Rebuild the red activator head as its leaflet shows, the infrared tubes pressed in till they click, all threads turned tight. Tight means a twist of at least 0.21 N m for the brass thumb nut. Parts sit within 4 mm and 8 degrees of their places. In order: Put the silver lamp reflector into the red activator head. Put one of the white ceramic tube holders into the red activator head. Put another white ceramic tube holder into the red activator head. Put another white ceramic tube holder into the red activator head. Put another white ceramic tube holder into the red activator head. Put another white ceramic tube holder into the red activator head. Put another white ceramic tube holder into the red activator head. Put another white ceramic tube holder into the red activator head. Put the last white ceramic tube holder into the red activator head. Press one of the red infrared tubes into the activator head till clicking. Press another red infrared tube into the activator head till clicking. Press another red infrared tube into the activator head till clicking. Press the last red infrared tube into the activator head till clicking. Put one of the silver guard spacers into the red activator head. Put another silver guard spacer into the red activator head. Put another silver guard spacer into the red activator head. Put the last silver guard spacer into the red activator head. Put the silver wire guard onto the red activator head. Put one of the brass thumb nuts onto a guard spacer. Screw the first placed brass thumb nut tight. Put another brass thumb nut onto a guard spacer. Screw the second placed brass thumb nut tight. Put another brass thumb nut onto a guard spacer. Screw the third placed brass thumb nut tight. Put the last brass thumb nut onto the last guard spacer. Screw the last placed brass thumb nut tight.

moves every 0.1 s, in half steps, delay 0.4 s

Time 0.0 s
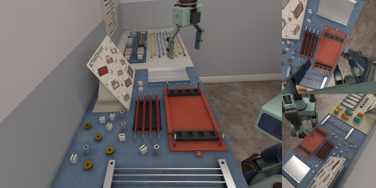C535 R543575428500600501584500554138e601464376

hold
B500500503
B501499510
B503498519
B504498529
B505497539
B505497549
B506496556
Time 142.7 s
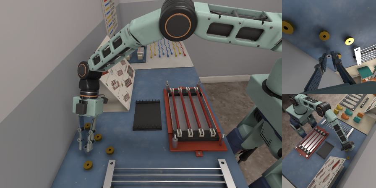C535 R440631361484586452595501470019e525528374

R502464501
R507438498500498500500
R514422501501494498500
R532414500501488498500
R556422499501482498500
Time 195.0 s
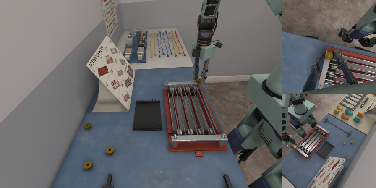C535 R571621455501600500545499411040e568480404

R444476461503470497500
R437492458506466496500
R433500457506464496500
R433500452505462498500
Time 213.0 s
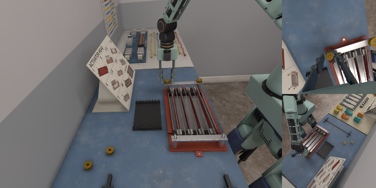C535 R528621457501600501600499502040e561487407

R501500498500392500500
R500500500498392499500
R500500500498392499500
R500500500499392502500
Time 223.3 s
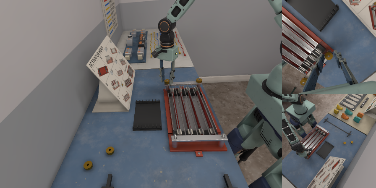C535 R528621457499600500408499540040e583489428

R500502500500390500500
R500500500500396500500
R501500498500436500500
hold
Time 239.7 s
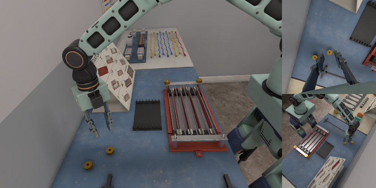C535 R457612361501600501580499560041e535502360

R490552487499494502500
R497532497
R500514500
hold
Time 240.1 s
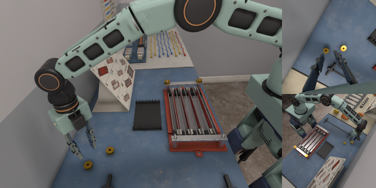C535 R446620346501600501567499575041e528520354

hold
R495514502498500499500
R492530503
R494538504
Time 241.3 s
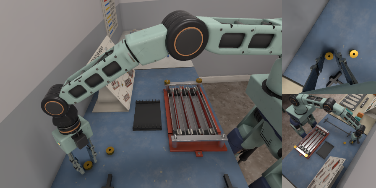C535 R444636345500600500565500576041e524532354

hold
hold
hold
hold
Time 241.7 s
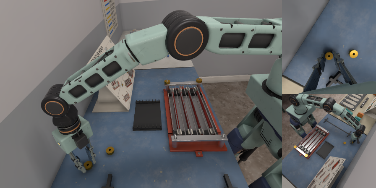C535 R444636345500600500564500577029e524532354

R500482500
R500460500
R506432502
R516418504
R538412508
R562424512
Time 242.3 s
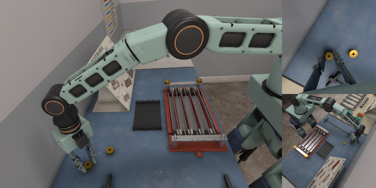C535 R444635345500600500564500577029e525531354

R583450518
R599476522
R605494522501498498500
R609498524
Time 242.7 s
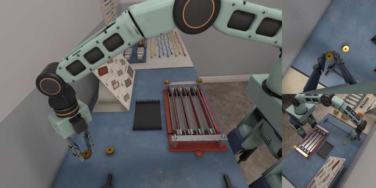C535 R448618346500600500564501577029e529515354

R609500524
R608500525
R606500525
R609500524499498497500
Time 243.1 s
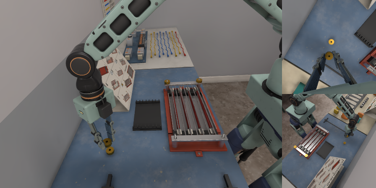C535 R471611350499600500563501577029e545489357

R609498524
R607498523
R600500520
R590504518
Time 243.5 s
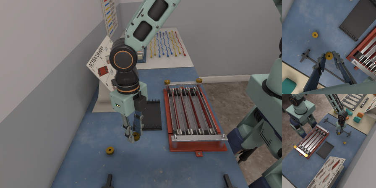C535 R494611356499600500563501578029e558477360

R565508515501498496500
R541512510
R517508505501500498500
hold
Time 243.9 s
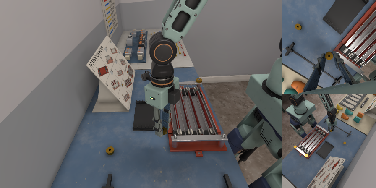C535 R517611360499600499562501578029e569469362

hold
hold
R495510496
R493520495
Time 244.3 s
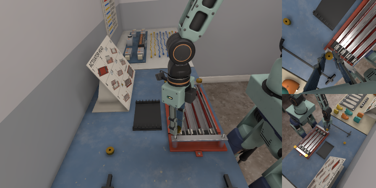C535 R525613362500600500562500579029e571468363

R494524498498498499500
R498520499
R500512500500500500500
hold
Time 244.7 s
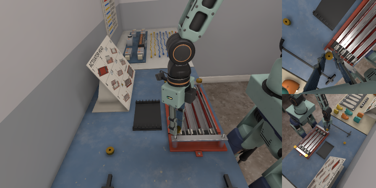C535 R525614362500600500562500578029e570469362

R500500500
hold
hold
R500506500
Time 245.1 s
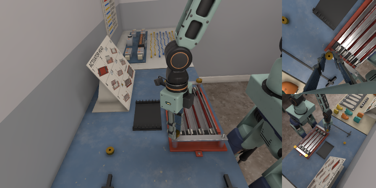C535 R524618362501600499561500579029e565471362

R500512500
R500516500
R500514500500508500500
R501508498500542500500
R501506498500578500500
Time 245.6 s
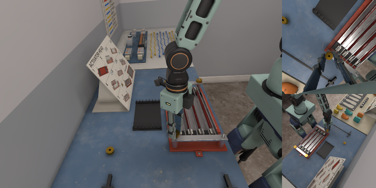C535 R524619362501600499561500579029e564472362

R501506498501594498500
R499506497503598499500e497506475
R499506497503598499500
R499506497501598498500
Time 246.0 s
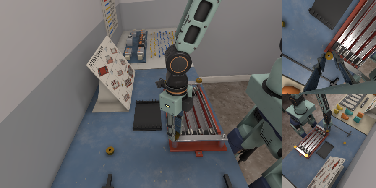C535 R524621362501600499577500564029e563473360

R499506497501598498500
R499506497501598498500
R497506497503598499500
R496506499503600499500
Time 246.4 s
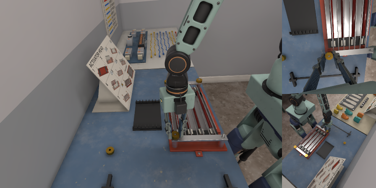C535 R524621362500600499600500496029e564473355

R496506499503598499500
R496506499503598499500
R496506499503598499500
R496504499502598501500
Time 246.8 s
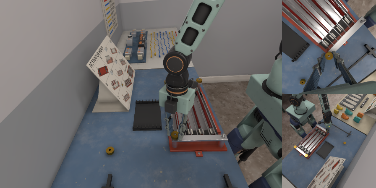C535 R524621362501600499572499430029e564474347

R496504500502598501500
R496504500503594499500e500524444
R496504500502560501500
hold
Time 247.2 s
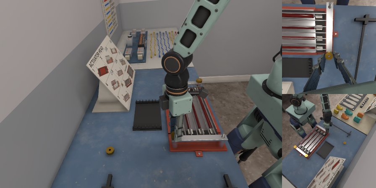C535 R524621361501600499516499401029e564476341

R496504500502504501500
hold
hold
R496504500502500501511
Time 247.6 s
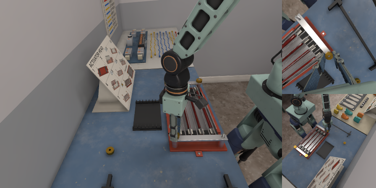C535 R524621361501600499455499411029e565479333

hold
hold
hold
R500500500500492500500
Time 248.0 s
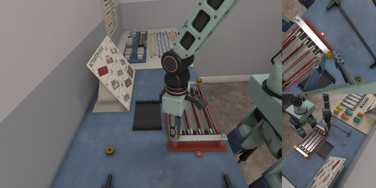C535 R524621361501600499454499411029e565480332

R500500500500454500500
R500500500500412500500
R500500500497394501500
R500500500497392501500
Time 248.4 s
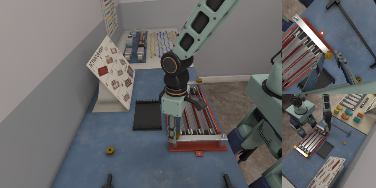C535 R524622361501600500455500411040e564480332

R500500500497390501500
R502500501500390500500
R500500500499392502500
R500500500497392501500
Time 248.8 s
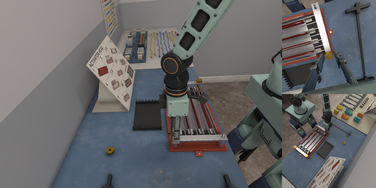C535 R524622361501600499518499402040e564477340

R500500500498390499500
R500500500498390499500
R500500500497392501500
R500500500497390501500
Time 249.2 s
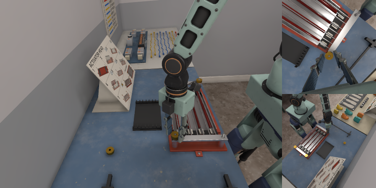C535 R524622361500600500585499447040e563475349

R500500500497392501500
R500500500499390502500
R500500500499392502500
R503500499498392499500
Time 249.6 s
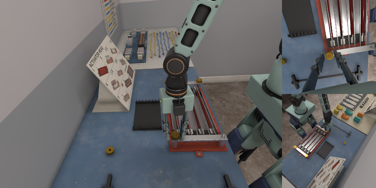C535 R524622361501600499596500527040e563473356

R500500500498392499500
R500500500498392499500
R500500500497392501500
R500500500497390501500
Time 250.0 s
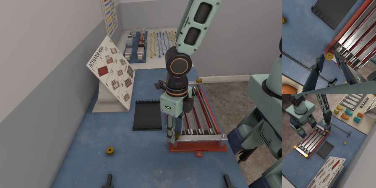C535 R524622361500600499545500590040e563473364

R500500500499392502500
R500500500499390502500
R500500500498392499500
R500500500498392499500
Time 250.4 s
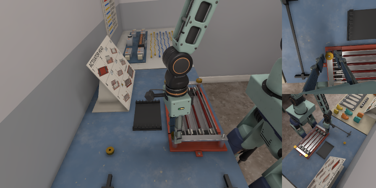C535 R524622361501600499474501596040e562473370

R500500500497392501500
R502500501497392501500
R502500501497392501500
R500502500497390501500
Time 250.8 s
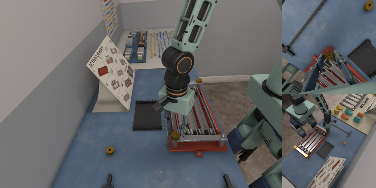C535 R524621361501600499407501536040e562475379

R500502500499390502500
R498500499499390502500
R500500500497392501500
R500500500497390501500
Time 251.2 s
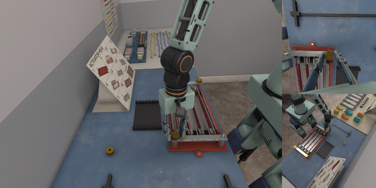C535 R524621361501600499406501466040e562476386

R500500500497390501500
R500500500500400500500
R500500500500436500500
hold
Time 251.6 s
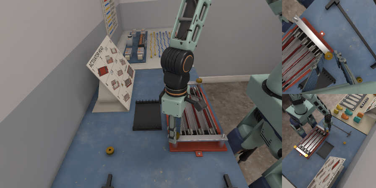C535 R524622361501600499462500407040e561480395

hold
R500500500500500500480
hold
hold
